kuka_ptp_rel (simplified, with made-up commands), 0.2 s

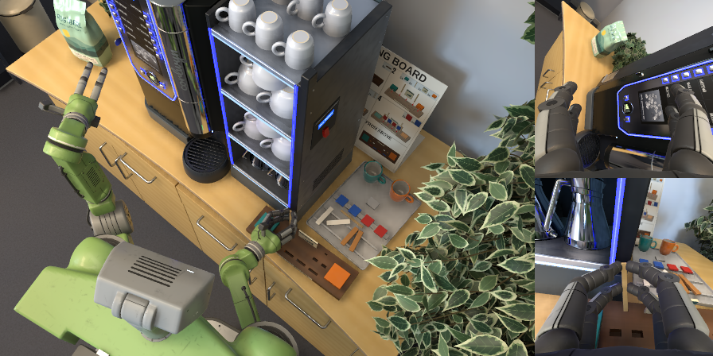R joints -48 -28 37 99 89 78 -59, 514 -40 82, 96 -22 -19, -18 -97 19, 2, tips 18 -8 146, 18 10 146, -18 10 146, -18 -8 146. L joints 49 11 80 84 137 144 -88, 443 524 440, 74 50 -44, 60 -20 78, 126, tips 18 74 147, 18 -74 147, -18 -74 147, -18 74 147. Torso joints 641. Base. Camera -19 -275 1493, 39 23 -89, 47 -88 -2

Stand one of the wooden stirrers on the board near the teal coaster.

R: PTP_REL {A1 -0.48, A2 -0.83, A3 -3.07, A4 1.16, A5 -3.83, A6 -3.68, A7 9.49}
R: GRIP(0.0)
